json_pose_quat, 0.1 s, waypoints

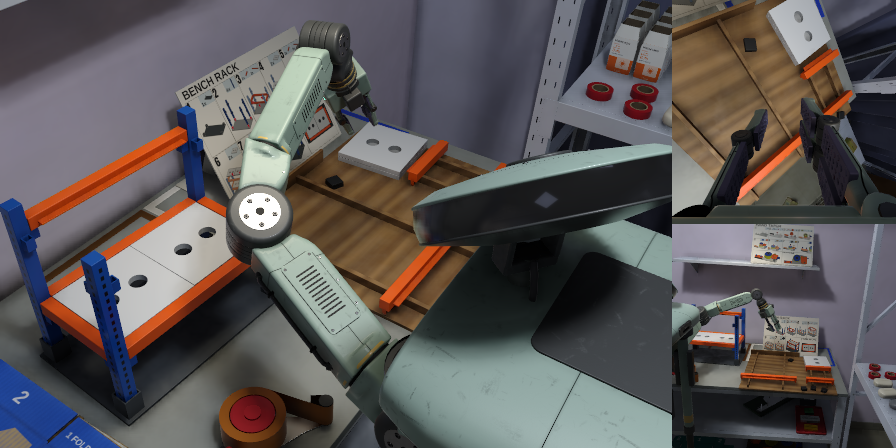R 667 -508 291, 2 -51 -86, -49 -75 44, 36. Base. Camera 14 563 1043, 42 -65 -63, -83 -56 2
{"arm": {"position": [0.667, -0.508, 0.291], "rotation": [0.253, 0.934, -0.242, 0.074], "gripper": 0.036}, "base": [0.000, 0.000, 0.000]}

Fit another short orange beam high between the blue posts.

{"arm": {"position": [0.666, -0.508, 0.291], "rotation": [0.253, 0.934, -0.240, 0.074]}, "base": [-0.061, -0.049, 0.002]}
